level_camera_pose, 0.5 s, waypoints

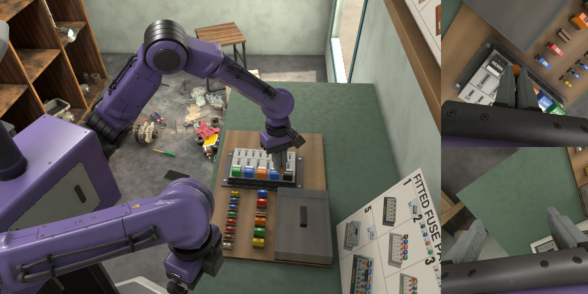R -79 612 299, 0 100 0, 48 0 88, 94. L 120 791 731, 6 98 -16, -94 0 -35, 8. Base. Camera 905, -5 69 72, 100 7 0
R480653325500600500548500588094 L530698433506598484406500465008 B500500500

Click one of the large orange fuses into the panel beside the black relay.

L538699445499598483400500507000 B501500500
